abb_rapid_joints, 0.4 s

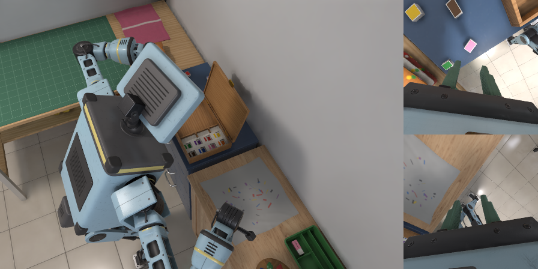R joints 134 101 -84 135 -78 105 -105, 295 -440 178, 1 0 -100, -64 -76 -1, 40. L joints 131 97 -97 128 91 -94 -18, 340 455 108, 0 0 -100, -75 -66 0, 40. Torso joints 370. Base. Camera 31 -759 1445, 25 50 -83, 91 -42 1
T_ROB_R: MoveAbsJ [133.6,101.2,-83.9,134.6,-78.1,105.3,-105.0], vmax, fine, tool0;
T_ROB_R: g_MoveTo 40.2;
T_ROB_L: MoveAbsJ [130.6,96.7,-97.2,127.5,91.1,-93.9,-17.7], vmax, fine, tool0;
T_ROB_L: g_MoveTo 40.3;
Set_torso [370.4];
Set_base [0.0,0.0,0.0];

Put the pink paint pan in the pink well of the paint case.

T_ROB_L: MoveAbsJ [127.0,93.6,-98.8,126.3,88.3,-89.0,-32.5], vmax, fine, tool0;
Set_base [-0.1,0.0,0.0];
